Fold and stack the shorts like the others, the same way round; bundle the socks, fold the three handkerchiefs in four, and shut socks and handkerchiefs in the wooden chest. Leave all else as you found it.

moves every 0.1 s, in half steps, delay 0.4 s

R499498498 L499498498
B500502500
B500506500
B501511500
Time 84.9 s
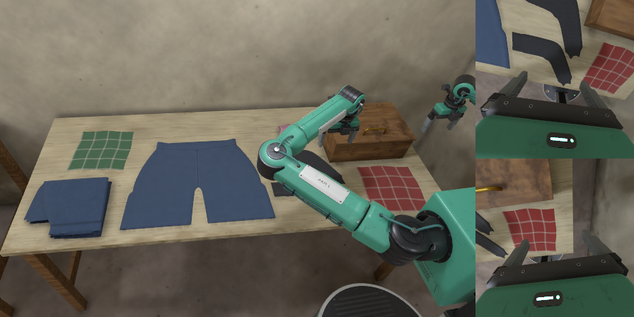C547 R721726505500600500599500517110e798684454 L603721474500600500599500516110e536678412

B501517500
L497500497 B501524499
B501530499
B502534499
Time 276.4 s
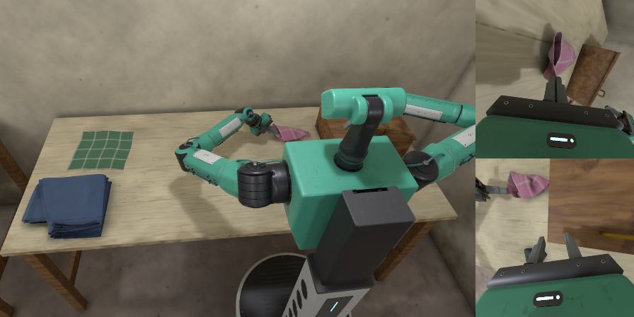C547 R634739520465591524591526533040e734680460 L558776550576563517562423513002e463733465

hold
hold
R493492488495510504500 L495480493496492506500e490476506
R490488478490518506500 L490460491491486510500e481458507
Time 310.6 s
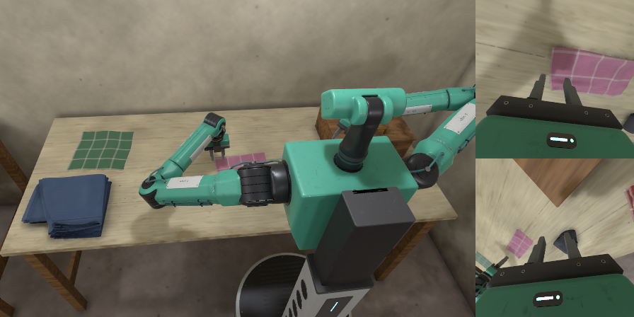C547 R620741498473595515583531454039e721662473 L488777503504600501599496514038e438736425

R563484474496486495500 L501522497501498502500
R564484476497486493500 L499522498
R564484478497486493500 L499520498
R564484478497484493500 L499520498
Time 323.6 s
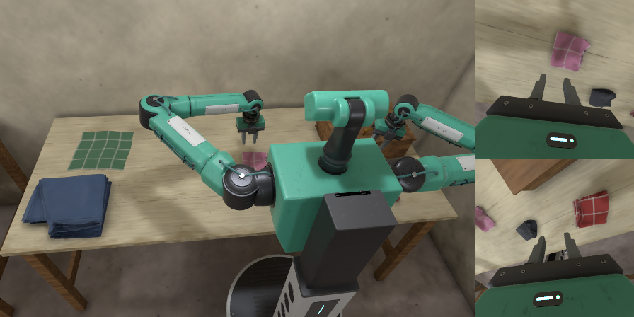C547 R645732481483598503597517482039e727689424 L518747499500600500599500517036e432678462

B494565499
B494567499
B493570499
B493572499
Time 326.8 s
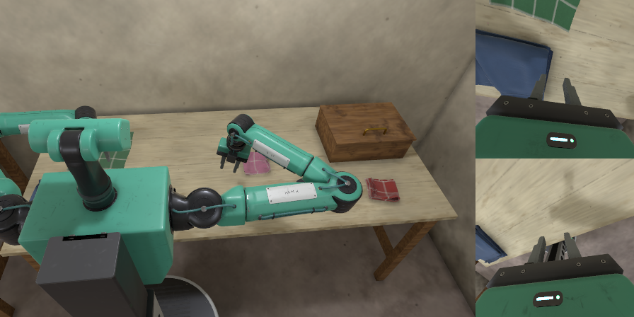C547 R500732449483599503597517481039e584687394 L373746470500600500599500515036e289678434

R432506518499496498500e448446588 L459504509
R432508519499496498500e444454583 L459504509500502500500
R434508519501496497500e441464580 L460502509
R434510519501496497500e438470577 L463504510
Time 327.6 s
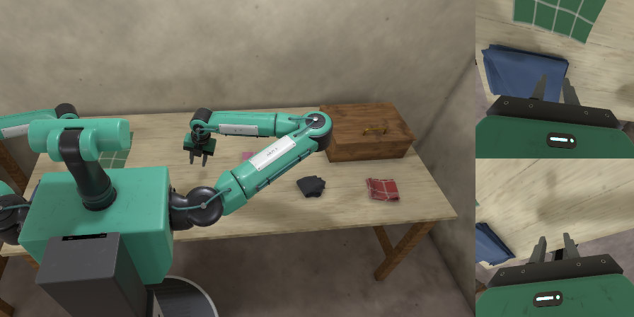C547 R468735459488599502598512487036e562662436 L354748475501600500599499513033e279680422

R437514520501496497500 L469506510502502499500
R437514520500496500500 L469506510
R437514520500496500500e427496545 L469506510
R437514520501496497500 L472508511500502500497
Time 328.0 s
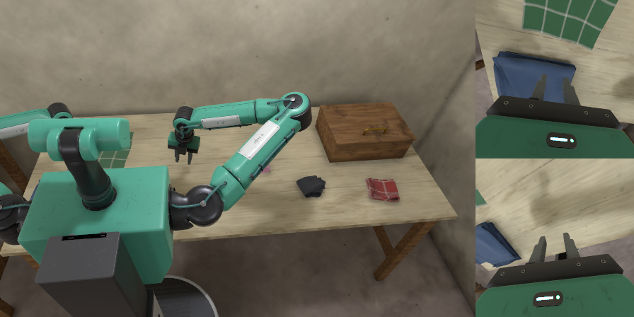C547 R454738463490599501599510490033e546658451 L346750478500600500599500511033e276681418

R438514522501496497500 L474508510
R438516522499496498497 L474508510e499498498
R440518521499496498500 L476508509501502502500
R440516521502496499500 L478506509
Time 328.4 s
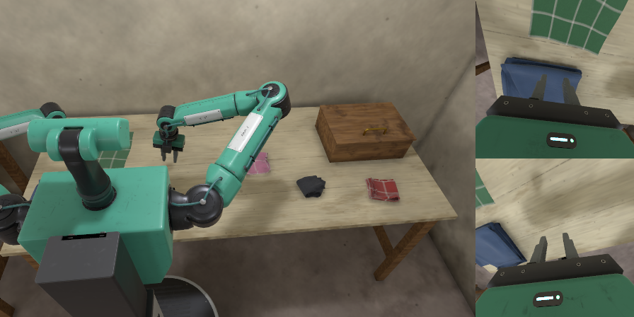C547 R441741467491600500599509492033e535657459 L340751480501600500599499510033e275683415

R438518522502496499500 L479508508
R438518522 L480510510500502500500
R440520521501498497500e429516521 L481512512
R440522523e430516518 L481514512
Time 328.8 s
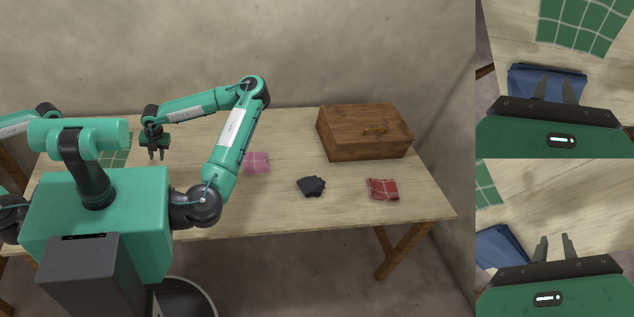C547 R427745472493600500600507495030e519659467 L334753482500600500600500509030e274683414

R440524523499496498500e429522516 L480516510
R441526525 L482516509
R443528524502498499500 L485518510500502500500
R443528524502498499500 L485520510
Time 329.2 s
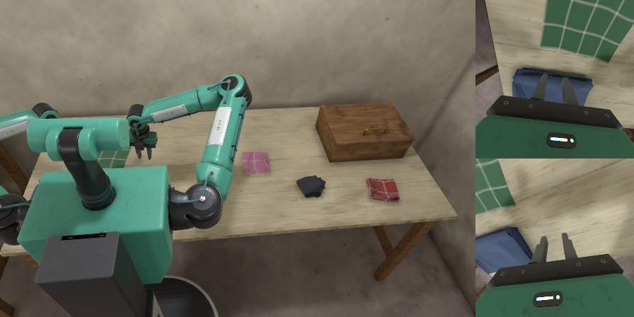C547 R414750477495600500600505498030e504662472 L329756485500600500600500508030e273684413

R440530523501496497500 L485522510
R441532525 L485522510
R441534525502496499500 L486524508
R443534524 L486526509503502501500
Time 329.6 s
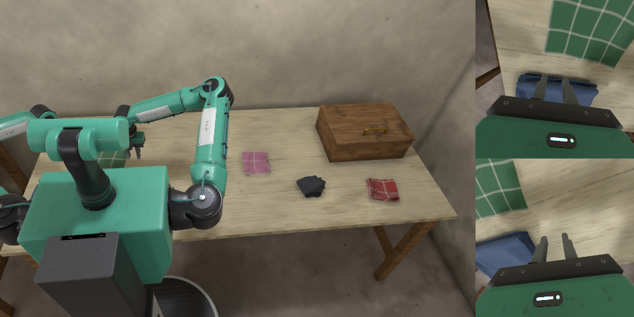C547 R400756483496600500600504499030e489667475 L325760487500600500600500507030e273686413

R443534524502498499500 L489526511
R444536526501498497500 L488526509500502500500
R444536526501496497500 L490526508
R447534524 L490524508
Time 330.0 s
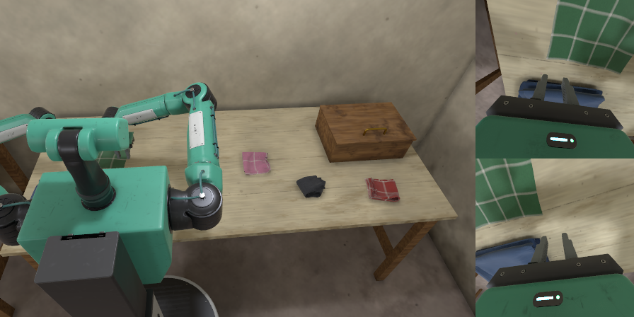C547 R385764489498600500600502503030e471677476 L320767490501600500600499507030e274689414

R469520514 L495514504
R491506504 L501502502
hold
hold
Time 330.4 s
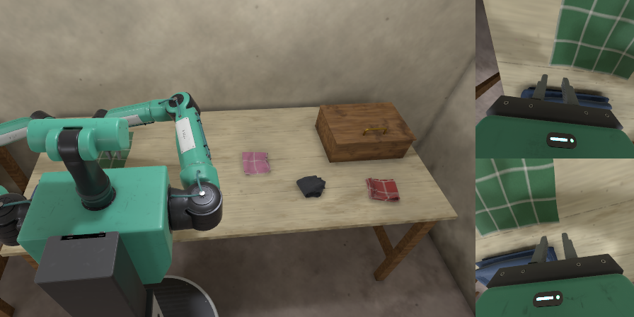C547 R374771494500600500600500504030e459684474 L318772492501600500600499505030e274691415

hold
hold
hold
R501496497 L504496499
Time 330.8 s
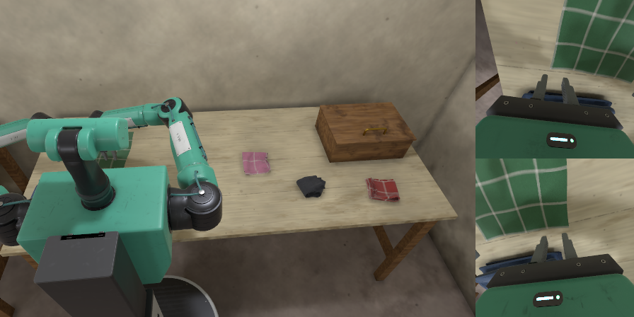C547 R369774496500600500600500505030e455687473 L317774493500600500600500505030e275691416

hold
hold
hold
R512526504 L509528507e512506519
R522554507 L515556516
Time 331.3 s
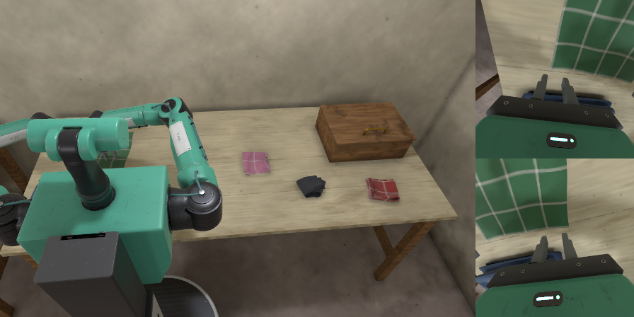C547 R369774496500600500600500505030e455687473 L317774493500600500600500505030e275691416

R524562506e498536501 L515558518
R517546504e495520498 L511546513
R508534499e492522497 L505534502
R503524497 L503524497
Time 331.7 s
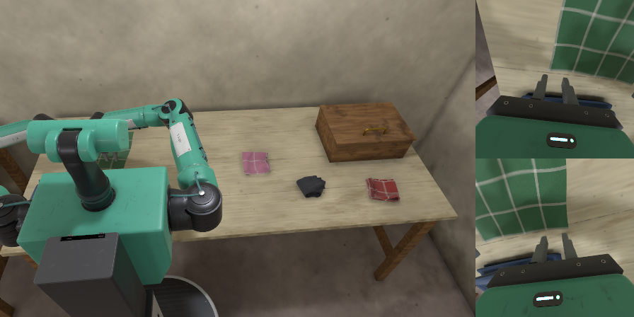C547 R371780497500600500600500505030e455691473 L319780495501600500600499505030e277693419

R501518497 L501516497
R502514499 L502514499
R504510499 L502510499
R504506499 L502506499
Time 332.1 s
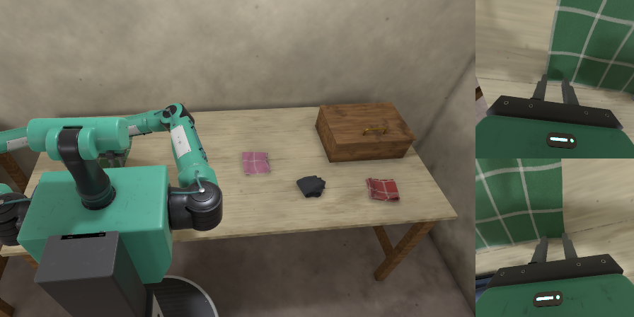C547 R373788498500600500600500505030e455694473 L320788497500600500600500505030e279695422

L501502497
hold
hold
R497500499500500500496 L506502498500500500496
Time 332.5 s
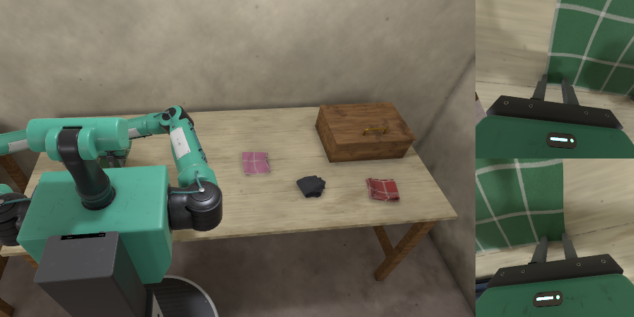C547 R373791498500600500600500505030e455697472 L320791497500600500600500505030e280697423

R495500498500500500490 L507502497500500500490
R495500498 L510502498
R497500497500500500497 L510502498500500500497
R497500497 L510502498
R497500497500500500496 L509502496499500498495
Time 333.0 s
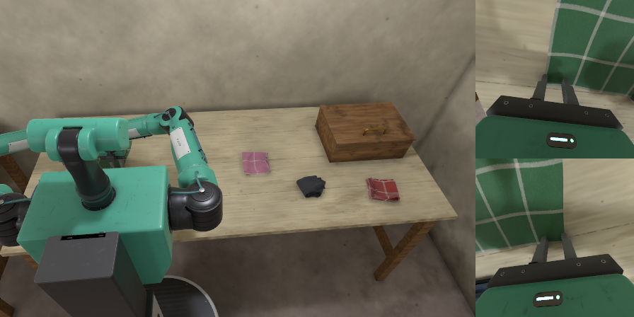C547 R373791498500600500600500505026e454697472 L320791497500600500600500505029e280697423

R495500498 L509502496
R495500498500500500496 L507502497500502500496
L507502497
R499500498 L506502498500500500500
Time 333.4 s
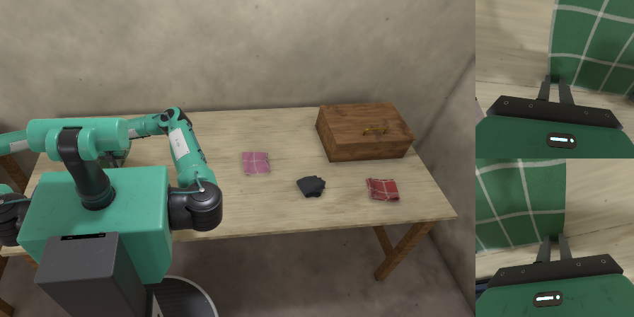C547 R371791498500600500600500505013e453698472 L321791497500600500600500506013e281697424

R499500498 L506502498
hold
hold
R501500497500500500497 L503502497500500500497
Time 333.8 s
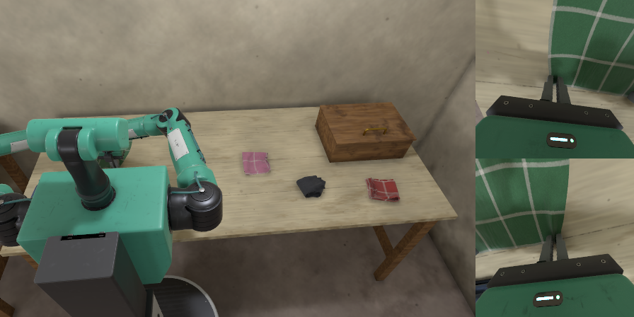C547 R371791498500600500600500505008e452698471 L322791497500600500600500505008e281697424

L504502499
R499500498500500500505 L504502499499500498506
hold
L503502497500500500500
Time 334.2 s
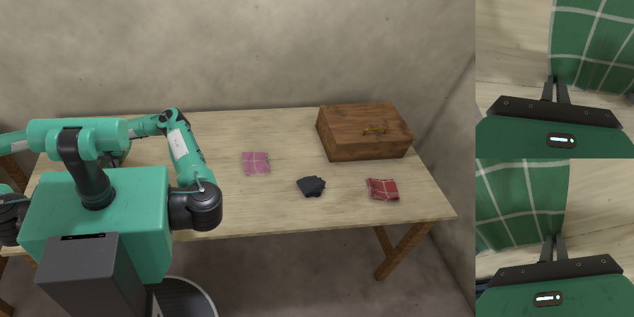C547 R370791498500600500600500505007e451698471 L323791497500600500600500505005e281697424

R502500499500500500495 L501502497500500500495
hold
L503502497
hold
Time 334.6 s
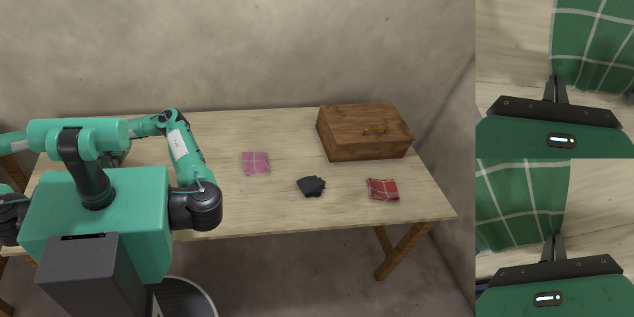C547 R370791498501600500600499505004e451698471 L323791497501600500600499505004e281697424

R502498499
R502492499 L501496497
R502486499 L502488499
R503478501 L503480501
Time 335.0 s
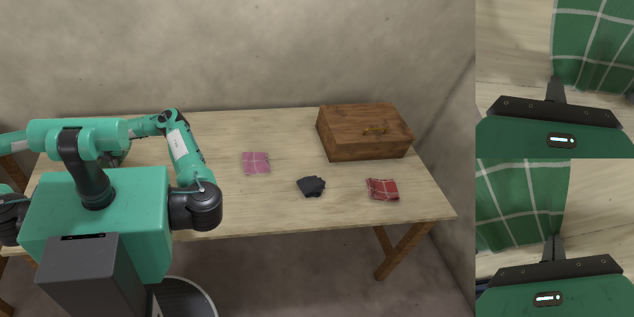C547 R370791498501600500600499505002e451698471 L323791497500600500600500505000e281697424

R503474501 L503474501
R502470506 L502470506
R502468510 L502468510
R501466513 L501466515
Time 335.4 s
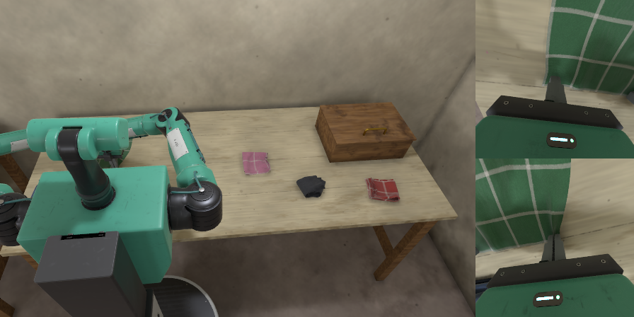C547 R370790498501600500600499505002e451697471 L323790498501600500600499505000e281697424

R501468513 L501466513
R501478508 L501476508
hold
hold
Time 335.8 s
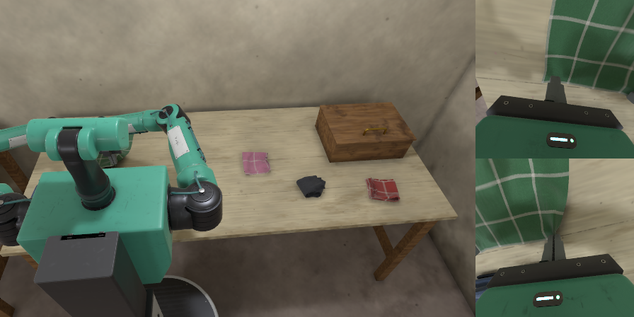C547 R370784500501600500600499505002e452694472 L323784499501600500600499505000e281695424

hold
hold
L504502488501500502510
L505506481501500502517
L505508479500500500500
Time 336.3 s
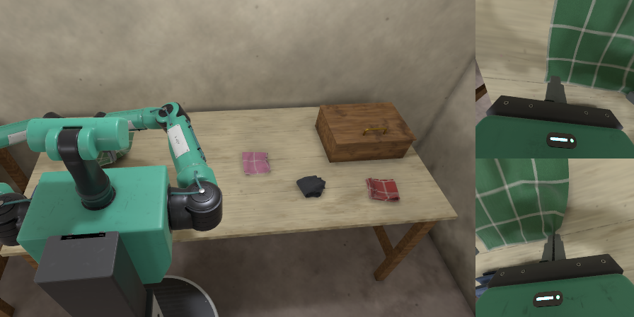C547 R370780502501600500600499505002e452692472 L323780501501600500600499505000e281694425

L505510481500500500509
L504512483
L503512486500500500509
L503512490
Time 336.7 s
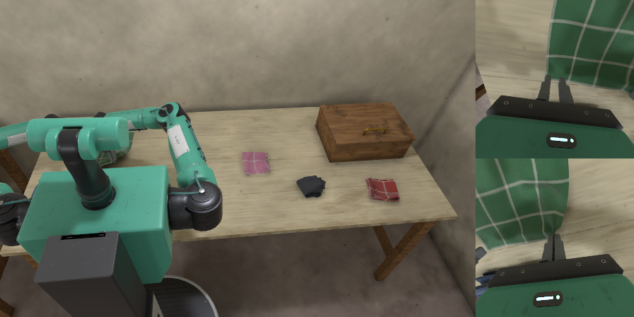C547 R370780502501600500600499505002e452692472 L323781499500600500600500505017e280694424

L503512492
L502512495
L503514497
L502516499
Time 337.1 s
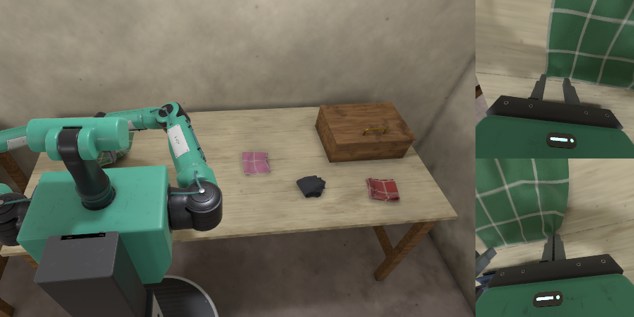C547 R370780502501600500600499505002e452692472 L324785496500600500600500505035e279695422

L502516499
L502516499
L501516497
L501510497
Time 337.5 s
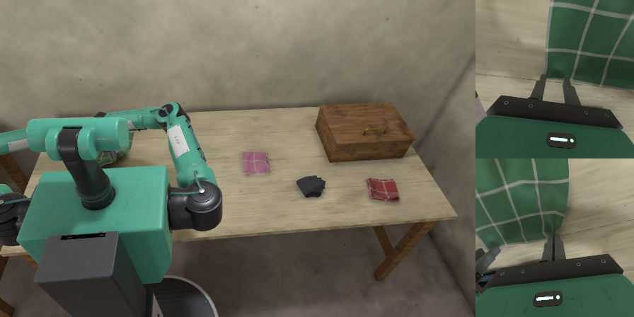C547 R370780502501600500600499505002e452692472 L324788495500600500600500505035e280697423

hold
hold
L506506498500500500496
L507506497500500500492
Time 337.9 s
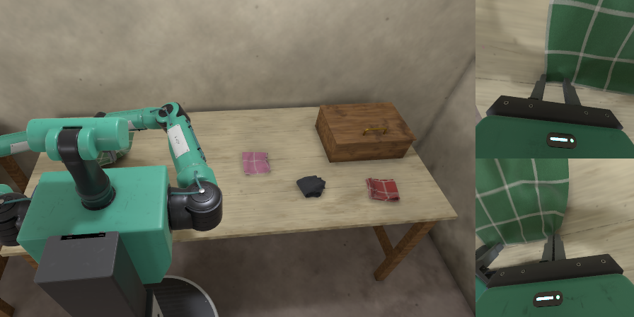C547 R370780502501600500600499505002e452692472 L324791495500600500600500505035e280698423

L510506498
L510506498499500498496
L509506496
L509506496500500500496
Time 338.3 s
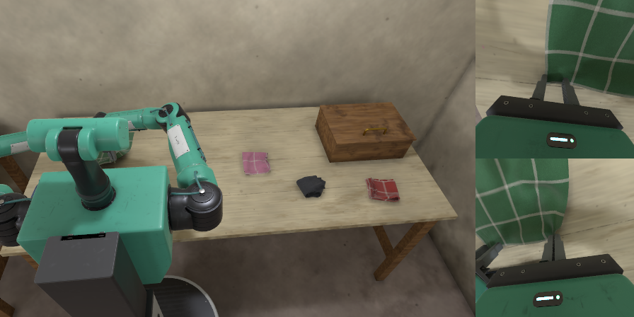C547 R370780501501600500600499505002e452692472 L324791496500600501600500505027e280698424

L509506496
L509506496499500498496
hold
L507506495500500500496
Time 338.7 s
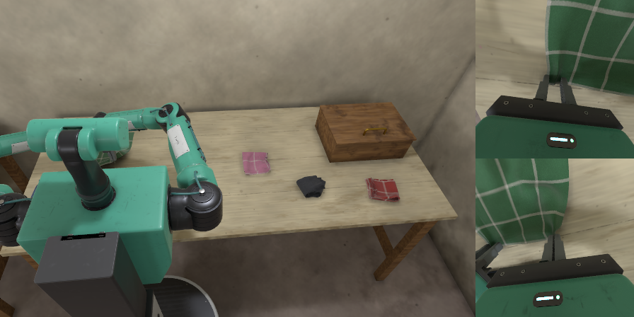C547 R370780501501600500600499505002e452692472 L325791496500600500600500505020e281698424

L507506497
L507506497499500498497
hold
L505506496500500500497
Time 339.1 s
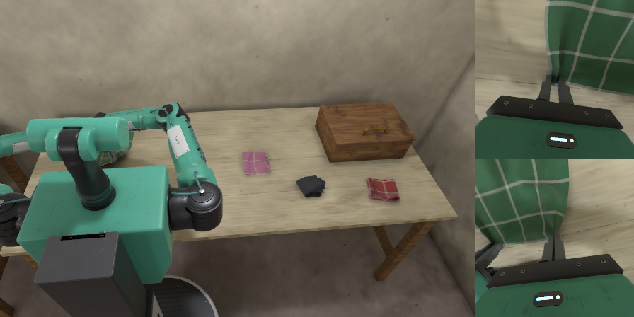C547 R370780501501600500600499505002e452692472 L326791496500600501600500505012e281698424

hold
hold
hold
L505506496
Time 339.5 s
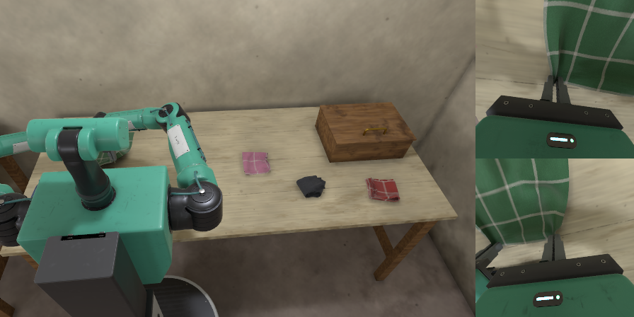C547 R370780501501600500600499505002e452692472 L327791496500600501600500505002e281698425

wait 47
L503504497
L503496497
L503488497
L502478499
L501472502
L501470504
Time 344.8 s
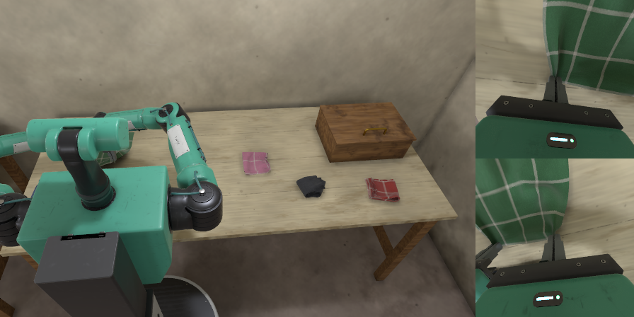C547 R370780502501600500600499505002e452692472 L327791496500600500600500505002e281698425

L501470508
L502466510
L502466512
L503478507
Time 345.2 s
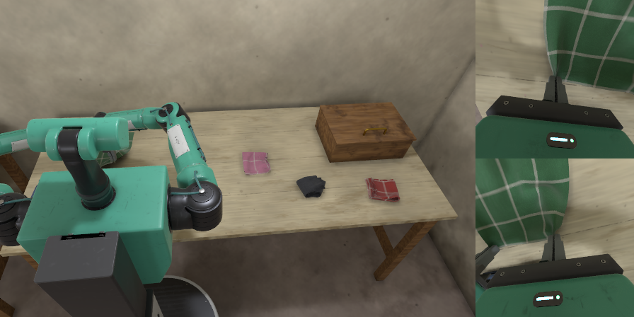C547 R370780502501600500600499505002e452692472 L327787496500600501600500505002e281697424

hold
hold
R501468513 L499468513
R501440530501498502500 L496440529e510474515
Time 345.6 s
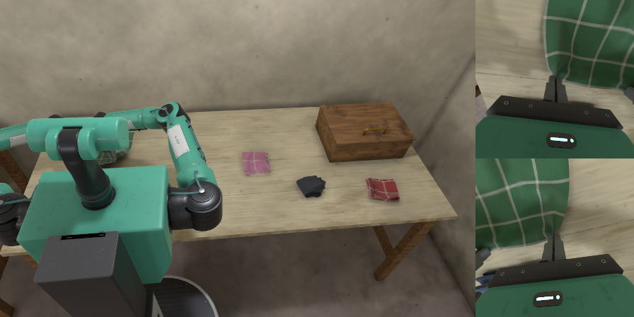C547 R370780502501600500600499505002e452692472 L327780499500600501600500505002e281694425

R503426535 L496426536
R505430530 L499430530
R506430528 L500430528500498500500
R507432523 L502432523
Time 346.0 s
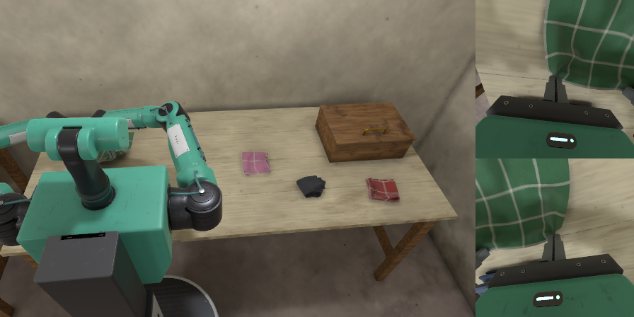C547 R369776504501600500600499505002e452691472 L327776501500600501600500505002e281694425

R509432518500498500500 L504430516
R513432512e501464497 L505432509
R517428506 L508428505500498500500
R519424504 L513424501
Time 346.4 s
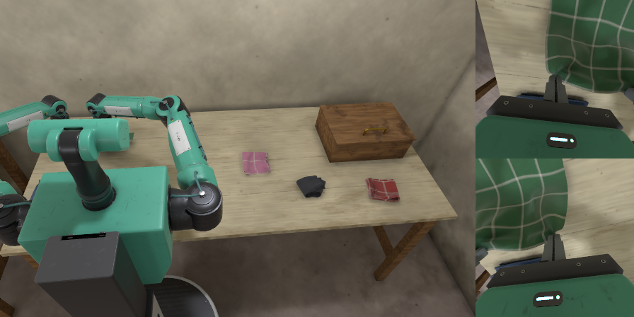C547 R370761511500600500600500506002e453685472 L326761508500600500600500506002e283687428

R522422500500498500500 L521420498
R524420501 L526420501
R529422502 L529424502500498500500
R531432503 L530432501e522468519
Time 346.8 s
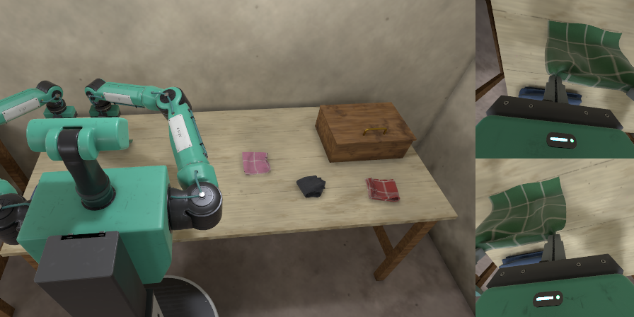C547 R373744514500600500600500507002e456674472 L327744510501600500600499507002e284680429

R534446504500498500500 L535446502
R536462504 L539460502
R539478502 L541476501
R545488500 L547486499498498501500
